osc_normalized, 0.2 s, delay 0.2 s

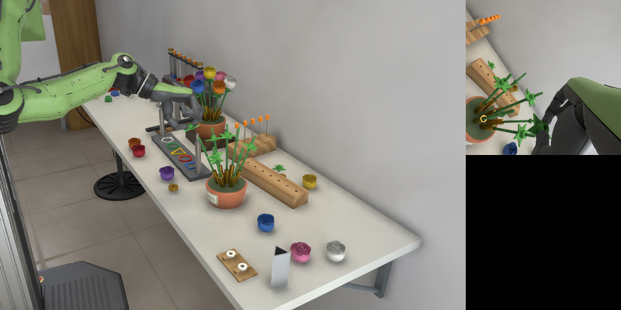R 440 -378 1083, 27 -47 -84, 96 13 24, 3, tips 18 33 106, 19 59 108, 7 45 63, -10 43 56. Base. Camera 159 -1306 1492, 35 82 -45, 92 -38 2

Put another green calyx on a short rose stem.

[0.043, 0.041, -0.059, 0.036, -0.020, 0.011, 1.00, 0.000, 0.000, 0.000, 0.000, 0.000, 0.000, 0.000, 0.000, 0.000, 0.000, 0.000, 0.000, 0.000, 0.000, 0.000]
